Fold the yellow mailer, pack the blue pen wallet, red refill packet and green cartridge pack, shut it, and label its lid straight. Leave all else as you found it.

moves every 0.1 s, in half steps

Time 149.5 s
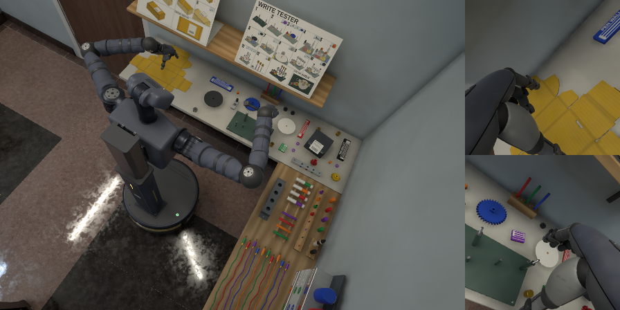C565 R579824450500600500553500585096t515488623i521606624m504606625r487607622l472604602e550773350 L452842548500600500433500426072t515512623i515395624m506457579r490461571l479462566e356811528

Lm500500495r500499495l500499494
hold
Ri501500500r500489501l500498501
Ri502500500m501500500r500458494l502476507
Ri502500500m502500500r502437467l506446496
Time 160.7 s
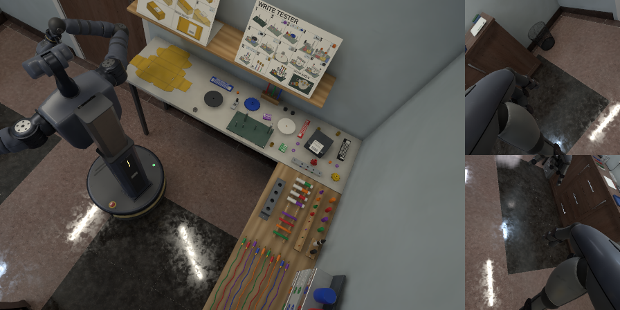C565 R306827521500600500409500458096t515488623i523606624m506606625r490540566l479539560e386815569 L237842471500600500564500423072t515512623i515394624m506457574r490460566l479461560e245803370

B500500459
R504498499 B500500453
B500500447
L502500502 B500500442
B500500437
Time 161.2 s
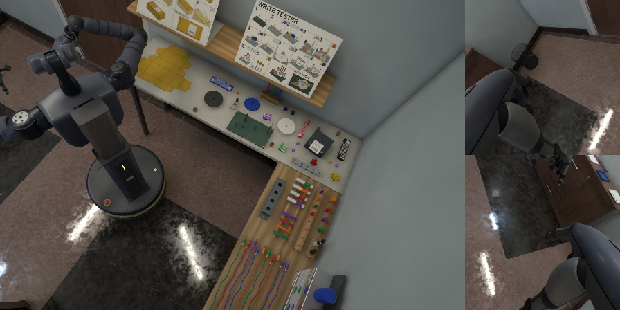C565 R325827532500600500403500477096t515488623i523606624m506606625r490540566l479539560e411815564 L247842496500600500548500412072t515512623i515394624m506457574r490460566l479461560e235803395

B500500432
R502500500 B500500428
B499500425
B499500422
B500500420
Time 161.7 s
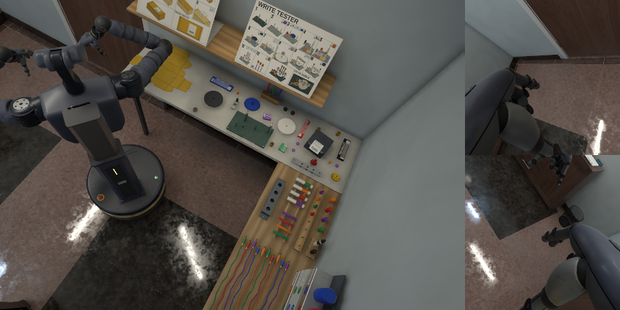C565 R351827540500600500400500503096t515488623i523606624m506606625r490540566l479539560e445815547 L267842525500600500524500403072t515512623i515394624m506457574r490460566l479461560e230803434

B500500418
L502500502 B500500418
B500500417
B500500418
B500500419
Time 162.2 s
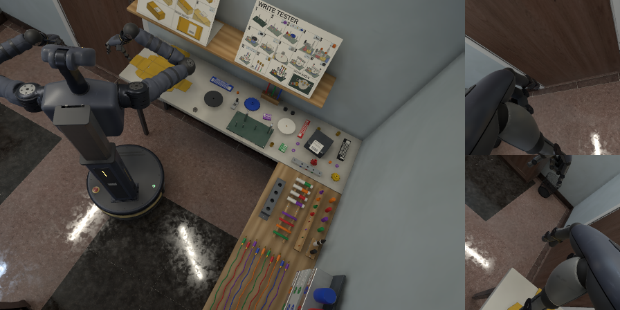C565 R385827541500600500406500534096t515488623i523606624m506606625r490540566l479539560e477815518 L301842553500600500492500400072t515512623i515394624m506457574r490460566l479461560e237803478

B500500421
B499500423
B499500427
L498498498 B500500430
B500500435
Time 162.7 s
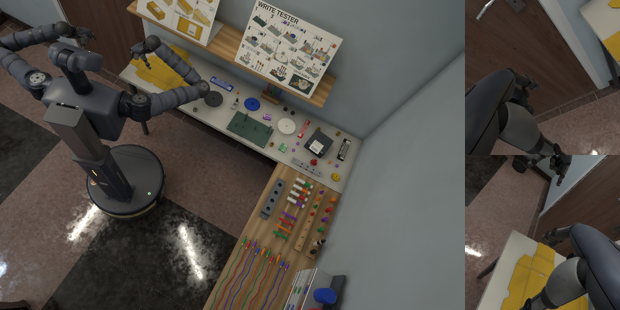C565 R415827532500600500419500559096t515488623i523606624m506606625r490540566l479539560e497815484 L338842568500600500464500407072t515512623i515394624m506457574r490460566l479461560e255803514

B500500440
B500500445
L498500500 B500500450
B500500457
B500500464
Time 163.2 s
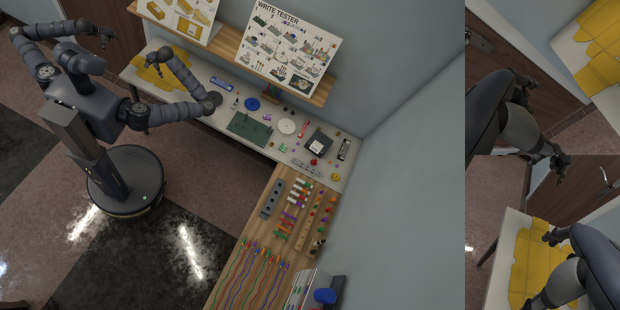C565 R436827520500600500434500575096t515488623i523606624m506606625r490540566l479539560e505815457 L368842572500600500445500417072t515512623i515394624m506457574r490460566l479461560e273803536

R498500502 L498500500 B500500470
B499500477
L498500500 B499500485
R498498500 L496500499 B500500492
hold
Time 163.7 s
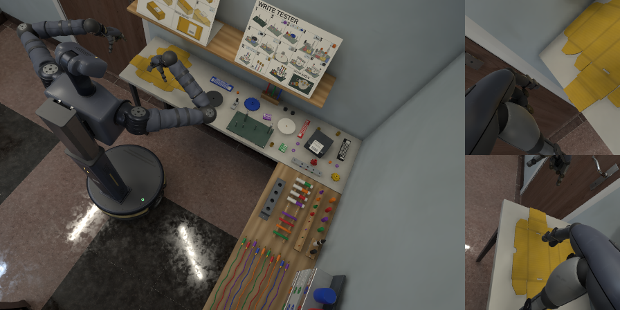C565 R441827515500600500439500579096t515488623i523606624m506606625r490540566l479539560e506815447 L377842571500600500439500420072t515512623i515394624m506457574r490460566l479461560e281803543

hold
hold
R500500500
hold
hold
hold
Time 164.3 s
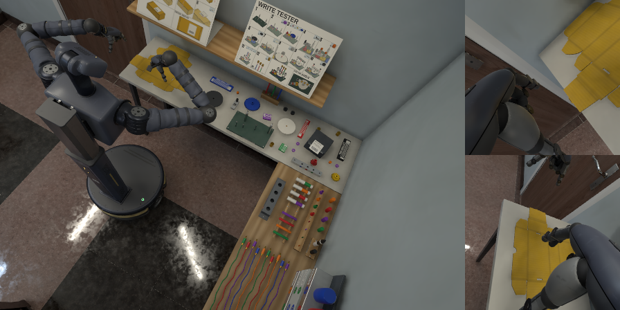C565 R441827516500600500439500579096t515488623i523606624m506606625r490540566l479539560e506815447 L376842572500600500439500420072t515512623i515394624m506457574r490460566l479461560e281803543

R502514511t500508501i500489501m500492500 L510508490t500492502i500508502
R504528523500502500500t500512501i500485501m500488500 L520514479502500498500t500488502i500511502
R507534528t500513501i501487500m500488500 L524518476t500488501i500512501
R507534530500502500500t500512500i501489500m500488500 L524520476502502498500t500490498i500511494
R507536530t500511500i500495500m500488500 L525520474502502498500t500491493i500510490
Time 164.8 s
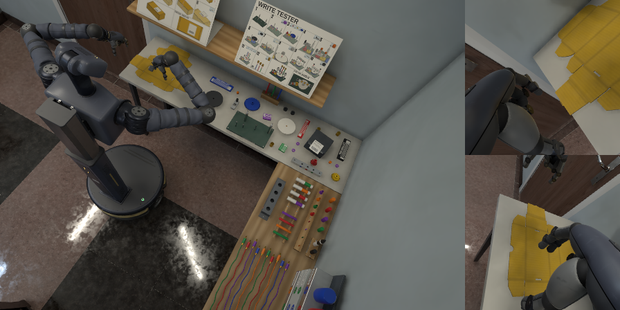C565 R442834522500600500440500580072t515503624i524588625m506592625r490540566l479539560e504819449 L381846567501600501439502421050t515498625i515410625m506457574r490460566l479461560e284805545

R507536530500502500500t500505500i500495500m500495500 L525520472502500498500t500490487i501512483
R507536530500502500500t500504500m500496500 L525520472502500498500t501490484i501510487
R507536530502502500500t500508500i500495500m500497500r500500499l500500499 L527520474502502498500t500492490i500503493
R507536530502502500500t500502500i500499500m500498500r500501500 L527520474502502498500t500495494i500502498
R505534529500502500500t500508500i500496500m500495500r500500499 L525518474t499500500i500502499
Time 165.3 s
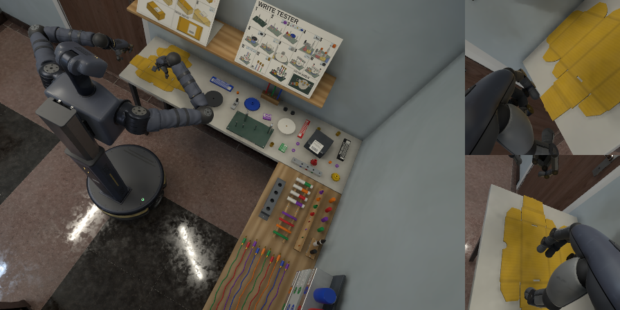C565 R444844530500600500442500581055t515513624i524582625m506583625r490540566l478539559e502824451 L388851559503600504438504421029t516483608i516423608m506457574r490460566l479461560e291809548

R505534529500504498500t500498500i500501500m501500500r500500501l501500500 L525518474502500498500t500495500i501509498m500500498r500500498l500500498
R507536528m500501500 L525520474503500496500t500496499i500502500m500499500r500500499l500500499
R507536530m500502500 L525520474t501491497i501505499m500500498r500499498l500500498e525512510
R507534530502502500500 L525520474502502498500t500501499i499496501m500500501r500500501l500500501
R507534530 L525520474t500503500
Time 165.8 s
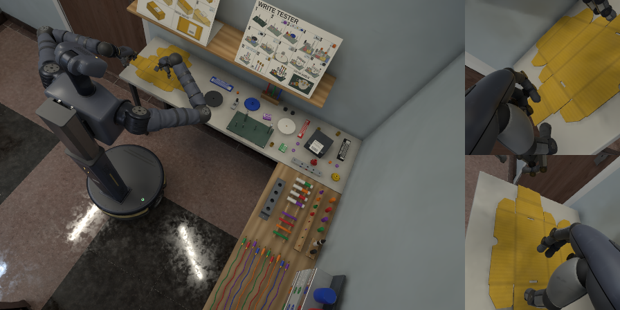C565 R445853537500600500443500582056t515511624i524582625m506583625r490540567l479539559e499828454 L395856553504600505438507422019t516477606i517429606m506456573r490460564l478461558e299813551

R505536529500502500500 L525520474502502498500m500500502
R507536530 L525520474
R507534530500502500500r500500499 L525520474502500498500
R507534528 L524518476502500498500
R506530523502502500500 L520516477502500498500
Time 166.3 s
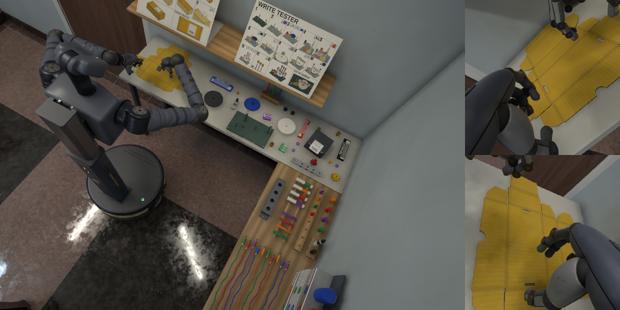C565 R447863546500600499445500583057t515511624i524583625m506583625r490540566l479539559e496832458 L402862546506600507437509422026t516481607i516425607m506456574r490460566l478461560e308819553

R502518512 L513510486
R501506504500502500500
hold
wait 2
R500498500
hold
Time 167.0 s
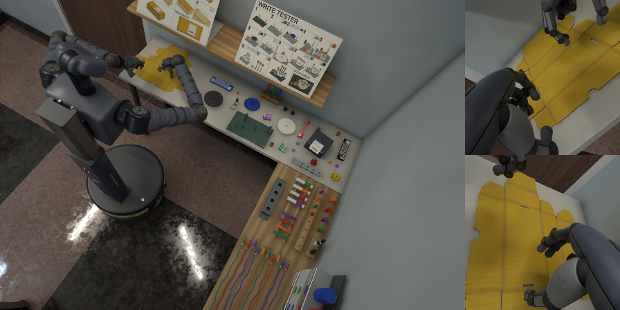C565 R448866548500600500446500584057t515511624i524583625m506583625r490540566l479539559e495833458 L404863544506599508438510423026t516481607i516425607m506456574r490460566l478461560e311821553

R500496500
hold
hold
hold
R497506520500494500500 L512514502
